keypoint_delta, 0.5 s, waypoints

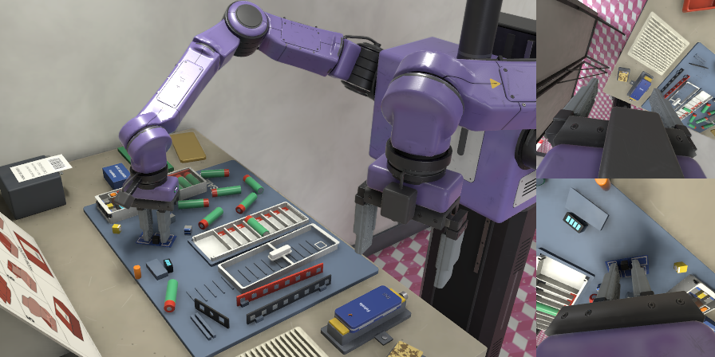R -218 678 936, 0 100 0, -98 0 18, 24. L 164 438 558, 0 100 0, -80 0 60, 94. Base. Camera 1505, 0 51 86, 100 0 0

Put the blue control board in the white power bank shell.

R500499500476501504524500496 L500500501501500500500500498 B500500500
